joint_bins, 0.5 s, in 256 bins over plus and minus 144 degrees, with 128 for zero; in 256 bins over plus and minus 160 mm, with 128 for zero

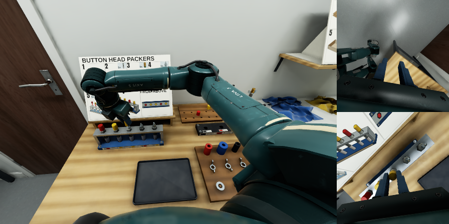R joints 92 17 -90 86 -102 100 -57, 513 -79 141, 15 -24 -96, -82 -57 1, 19. L joints 144 77 -124 125 -71 99 -44, 330 330 238, 0 1 -100, 100 0 0, 29. Torso joints 372. Base. Head -30 39. Camera 103 -43 491, 67 -39 -63, -51 -86 0

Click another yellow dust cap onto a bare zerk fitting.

126 128 127 128 127 126 128 24 128 128 128 128 128 128 128 68 128 128 128 128 128 128
